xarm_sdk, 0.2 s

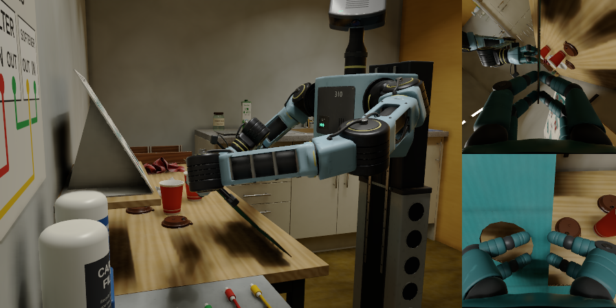R 477 -108 151, 71 0 -70, -1 -100 0, 21, tips 19 -18 109, 19 18 109, -19 19 109, -19 -19 109. L 527 102 218, -25 -94 -24, 72 -1 -70, 0, tips 19 5 130, 19 -7 131, -19 -6 130, -19 6 130. Base. Camera 751 1012 415, -30 -94 -15, -95 30 1
right.set_servo_cartesian([477.4, -107.9, 151.4, -179.8, -45.2, -0.5])
right.set_gripper_position(158)
right.move_thumb(18.6, -18.5, 108.7)
right.move_index(18.6, 18.4, 108.7)
right.move_middle(-18.6, 18.6, 108.9)
right.move_ring(-18.6, -19.0, 109.0)
left.set_servo_cartesian([527.0, 101.9, 217.7, -109.3, 42.4, 152.0])
left.set_gripper_position(0)
left.move_thumb(18.6, 5.0, 130.1)
left.move_index(18.6, -6.8, 130.5)
left.move_middle(-18.6, -6.5, 130.3)
left.move_ring(-18.6, 5.5, 130.2)
base.move(0.0, 0.0, 0.0)

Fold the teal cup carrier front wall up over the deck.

right.set_servo_cartesian([477.5, -108.4, 151.2, -179.9, -45.1, -0.5])
right.set_gripper_position(159)
right.move_thumb(18.6, -19.5, 109.2)
right.move_index(18.6, 19.4, 108.2)
right.move_middle(-18.6, 20.1, 108.9)
right.move_ring(-18.6, -20.0, 109.5)
left.set_servo_cartesian([526.9, 102.4, 217.9, -109.3, 42.4, 151.9])
left.set_gripper_position(3)
left.move_thumb(18.6, -18.3, 115.0)
left.move_index(18.6, 27.0, 104.6)
left.move_middle(-18.6, 27.3, 105.2)
left.move_ring(-18.6, -26.8, 105.7)
